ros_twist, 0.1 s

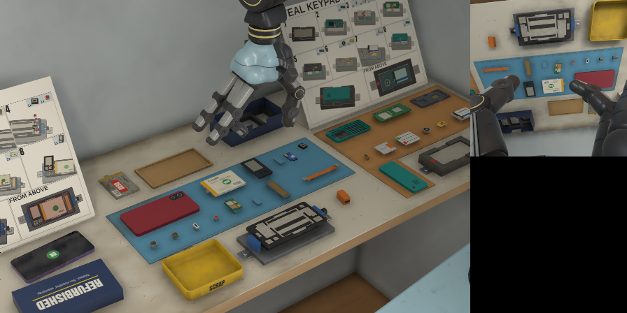R 624 22 1070, -6 4 -100, 25 97 2, 78, tips 0 -58 176, 30 122 159, 0 43 173, -30 122 159. Camera -302 940 1872, 61 -56 -56, -67 -74 1

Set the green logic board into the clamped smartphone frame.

twist: {linear: {x: 0.034, y: 0.022, z: -0.078}, angular: {x: 0.09, y: 0.07, z: 0.00}}
gripper: {position: 0.061}
thumb: {thumb_x: 0.000, thumb_y: 0.025, thumb_z: -0.005}
index: {index_x: 0.000, index_y: 0.000, index_z: 0.000}
middle: {middle_x: 0.000, middle_y: -0.038, middle_z: -0.028}
ring: {ring_x: 0.000, ring_y: 0.000, ring_z: 0.000}
